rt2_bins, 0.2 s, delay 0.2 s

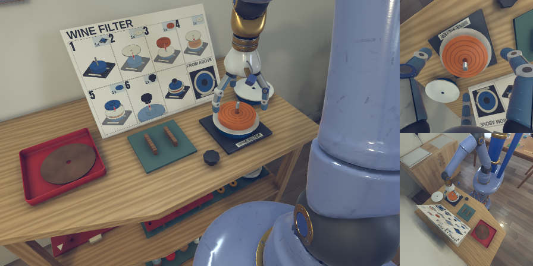R 422 -213 112, 0 0 -100, 91 41 0, 131, tips 0 -74 147, 64 36 146, -64 37 147. Base. Camera 64 228 526, 54 -46 -70, -65 -76 0

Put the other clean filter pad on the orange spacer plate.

0 137 108 129 128 128 128 0 128 128 128 128 128 128 128 128 128 128 128 128
